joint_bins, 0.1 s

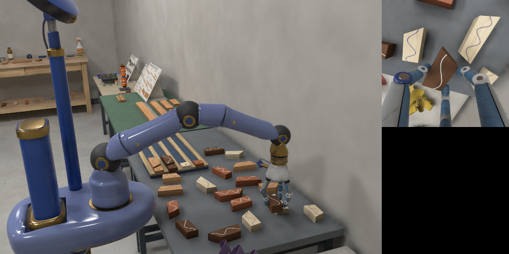R joints 24 56 12 57 -11 67 -3, 640 -199 97, 1 -1 -100, 98 -19 1, 50, tips 0 -41 151, 24 15 150, -25 15 150. Torso joints 583. Base. Camera -33 -1282 807, 29 90 -32, 95 -32 -3

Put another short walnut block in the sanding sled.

126 117 133 149 124 120 114 63 128 128 128 128 128 128 128 128 128 128 128 128 128
